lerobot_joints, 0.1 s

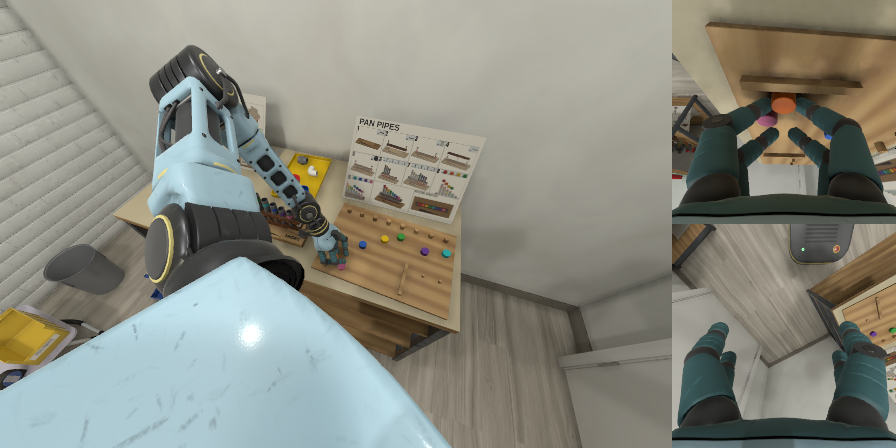R joints -12 123 36 120 128 -90 -46, 365 -262 406, 0 0 -100, 0 100 0, 112, tips 19 -66 131, 19 66 131, -19 66 131, -19 -66 131. L joints -44 112 -16 120 -75 5 46, 318 327 34, 23 -36 -90, 84 54 0, 21, tips 19 18 131, 19 -19 131, -19 -13 129, -19 12 130. Torso joints 727. Base. Head 52 53. Camera 98 59 659, 37 48 -80, 79 -61 0
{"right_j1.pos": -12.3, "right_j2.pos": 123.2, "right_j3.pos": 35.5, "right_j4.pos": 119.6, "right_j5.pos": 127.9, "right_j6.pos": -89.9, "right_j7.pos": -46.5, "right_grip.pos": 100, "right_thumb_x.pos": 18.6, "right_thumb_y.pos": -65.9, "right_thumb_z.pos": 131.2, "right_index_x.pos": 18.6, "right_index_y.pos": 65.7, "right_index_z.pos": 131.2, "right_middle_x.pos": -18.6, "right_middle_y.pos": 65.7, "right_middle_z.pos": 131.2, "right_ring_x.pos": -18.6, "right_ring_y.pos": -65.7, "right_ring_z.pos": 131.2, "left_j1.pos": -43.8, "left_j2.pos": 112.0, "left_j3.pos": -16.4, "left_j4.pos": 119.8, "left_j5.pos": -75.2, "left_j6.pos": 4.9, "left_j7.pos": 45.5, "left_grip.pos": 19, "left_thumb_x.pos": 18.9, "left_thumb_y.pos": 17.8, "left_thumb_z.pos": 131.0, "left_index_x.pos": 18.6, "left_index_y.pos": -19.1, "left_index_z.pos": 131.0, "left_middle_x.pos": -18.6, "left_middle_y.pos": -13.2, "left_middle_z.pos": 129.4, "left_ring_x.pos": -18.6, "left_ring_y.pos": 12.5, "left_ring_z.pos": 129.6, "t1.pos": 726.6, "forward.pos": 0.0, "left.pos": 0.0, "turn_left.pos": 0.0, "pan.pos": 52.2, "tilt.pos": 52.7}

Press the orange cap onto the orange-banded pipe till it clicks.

{"right_j1.pos": -12.2, "right_j2.pos": 123.1, "right_j3.pos": 35.5, "right_j4.pos": 119.6, "right_j5.pos": 127.9, "right_j6.pos": -90.0, "right_j7.pos": -46.4, "right_grip.pos": 100, "right_thumb_x.pos": 18.6, "right_thumb_y.pos": -65.8, "right_thumb_z.pos": 131.2, "right_index_x.pos": 18.6, "right_index_y.pos": 65.7, "right_index_z.pos": 131.2, "right_middle_x.pos": -18.6, "right_middle_y.pos": 65.7, "right_middle_z.pos": 131.2, "right_ring_x.pos": -18.6, "right_ring_y.pos": -65.7, "right_ring_z.pos": 131.2, "left_j1.pos": -32.0, "left_j2.pos": 111.0, "left_j3.pos": -24.7, "left_j4.pos": 122.0, "left_j5.pos": -72.0, "left_j6.pos": 8.7, "left_j7.pos": 41.5, "left_grip.pos": 4, "left_thumb_x.pos": 18.9, "left_thumb_y.pos": 8.6, "left_thumb_z.pos": 128.2, "left_index_x.pos": 18.6, "left_index_y.pos": -5.6, "left_index_z.pos": 126.2, "left_middle_x.pos": -18.6, "left_middle_y.pos": -5.4, "left_middle_z.pos": 126.4, "left_ring_x.pos": -18.6, "left_ring_y.pos": 3.7, "left_ring_z.pos": 125.9, "t1.pos": 726.7, "forward.pos": 0.0, "left.pos": 0.0, "turn_left.pos": 0.0, "pan.pos": 52.1, "tilt.pos": 52.7}
